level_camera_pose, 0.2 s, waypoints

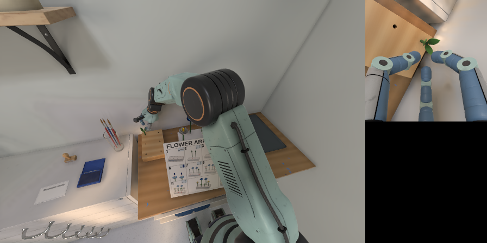R -218 549 493, -42 90 12, -23 -23 95, 20, tips 0 -18 146, 15 9 147, -16 9 147. Base. Camera 1509, 0 72 69, 100 0 0
R445637373458590512477477595020t500500500i500500500m500500500 B500500500

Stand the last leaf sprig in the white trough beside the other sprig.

R445642373455588515485476596020i500500499m500499500
